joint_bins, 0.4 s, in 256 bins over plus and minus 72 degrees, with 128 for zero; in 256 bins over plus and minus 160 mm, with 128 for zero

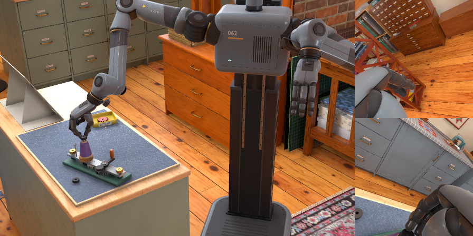R joints 65 110 -113 113 34 -44 119, 441 -597 168, 1 -1 -100, 45 -89 1, 8, tips 15 35 122, 25 58 123, 6 60 123, -14 43 56. L joints 41 65 -19 130 58 -97 54, 555 217 432, 0 1 -100, -100 1 0, 96, tips 17 13 122, 29 -106 123, 6 -107 125, -18 -107 121. Torso joints 723. Base. Camera 1976 254 1094, -85 -26 -45, -27 96 -3

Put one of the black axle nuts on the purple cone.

147 103 124 109 187 79 173 0 128 126 128 128 128 128 128 129 128 128 128 128 128 128 128 128 128 128 128 255 128 128 128 128 128 128 128 128 128 128 128 128 128 128 128 128
